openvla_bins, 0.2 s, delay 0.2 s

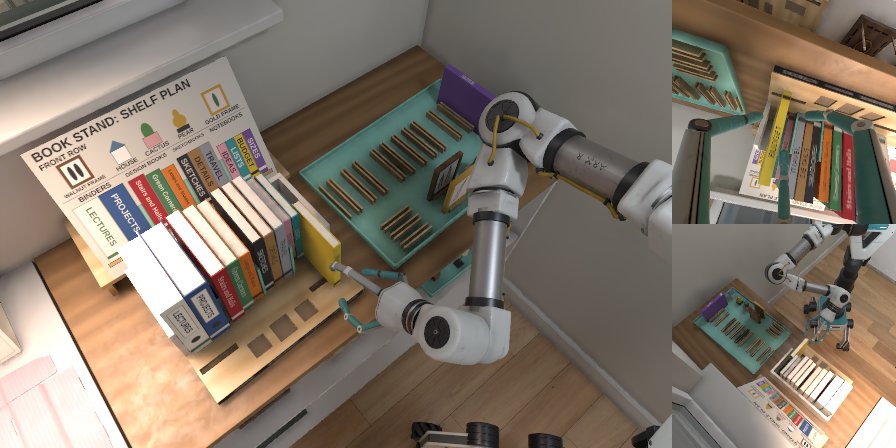R 24 112 973, -51 -18 84, -83 36 -43, 72, tips 0 -43 199, 37 21 200, -37 21 200. Base. Camera 1007, 0 -52 -85

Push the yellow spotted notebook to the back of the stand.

128 132 138 119 126 144 106 128 128 128 128 128 128 128 128 128 128 128 128
